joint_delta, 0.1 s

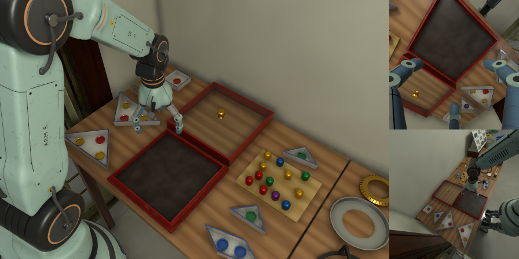R joints -11 6 122 -3 44 -85, 362 71 242, 0 -1 -100, -15 99 -1, 112, tips 0 -65 146, 55 32 146, -55 32 146. Torso joints 276. Base. Camera -60 -417 920, 51 43 -75, 63 -77 -1

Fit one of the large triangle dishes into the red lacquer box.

R420534452495513523483t500505500i489494500m511494500 B500500500
